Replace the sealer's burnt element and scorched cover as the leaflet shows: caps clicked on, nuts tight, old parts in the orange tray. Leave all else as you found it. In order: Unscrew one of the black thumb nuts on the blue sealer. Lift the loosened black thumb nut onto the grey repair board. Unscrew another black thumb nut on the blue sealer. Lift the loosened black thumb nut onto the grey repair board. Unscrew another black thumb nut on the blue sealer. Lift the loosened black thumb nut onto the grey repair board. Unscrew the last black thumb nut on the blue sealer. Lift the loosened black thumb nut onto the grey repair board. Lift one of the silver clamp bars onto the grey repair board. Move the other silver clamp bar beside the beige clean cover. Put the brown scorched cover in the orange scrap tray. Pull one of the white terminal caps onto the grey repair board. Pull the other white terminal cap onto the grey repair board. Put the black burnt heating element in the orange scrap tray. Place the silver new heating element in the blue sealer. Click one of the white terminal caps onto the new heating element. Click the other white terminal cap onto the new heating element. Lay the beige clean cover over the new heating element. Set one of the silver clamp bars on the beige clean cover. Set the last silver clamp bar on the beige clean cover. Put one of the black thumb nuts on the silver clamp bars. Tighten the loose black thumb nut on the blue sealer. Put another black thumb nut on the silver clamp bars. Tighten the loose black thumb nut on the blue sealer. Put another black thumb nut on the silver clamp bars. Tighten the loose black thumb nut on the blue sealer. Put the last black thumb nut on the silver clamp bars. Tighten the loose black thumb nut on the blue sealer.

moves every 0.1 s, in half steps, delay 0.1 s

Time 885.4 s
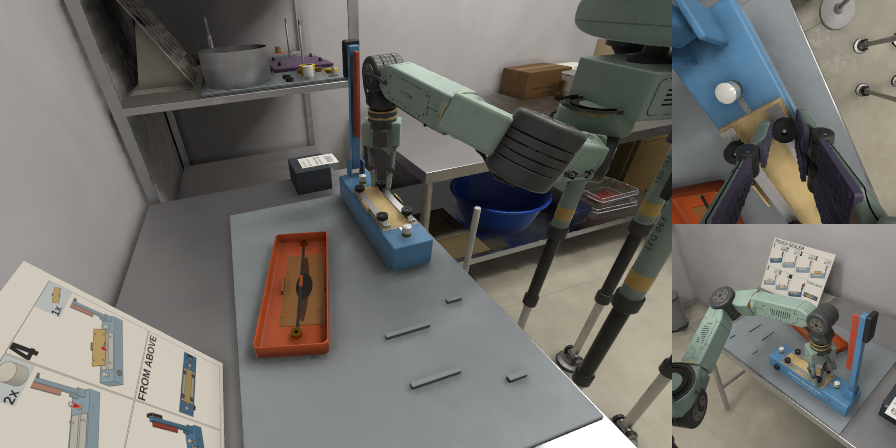C533 R521593441500600500596500471023e564548363

R502500499500606500500e498504501
R502500499500602500500e502496499
R502500499500602500500e502496499
R502498499500602500500
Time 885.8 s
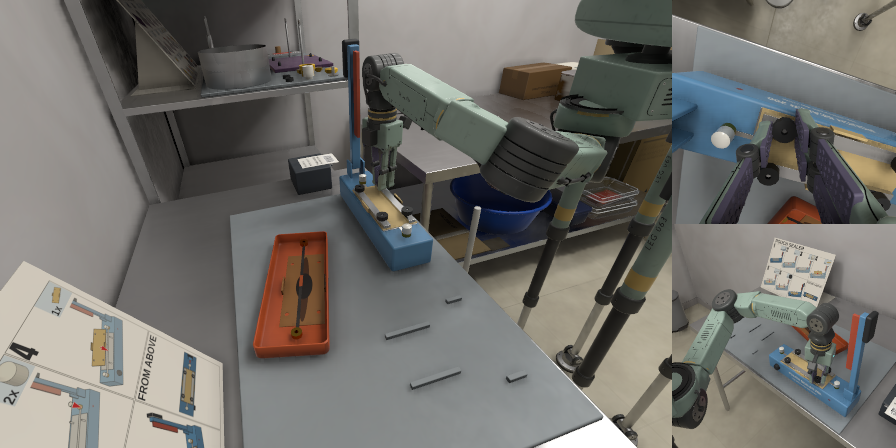C533 R521593441500600500549500413023e563550363

R501498498500604500500e502500499
R501498498500606500500e502498499
R501498498500604500500
R501498498500604500500
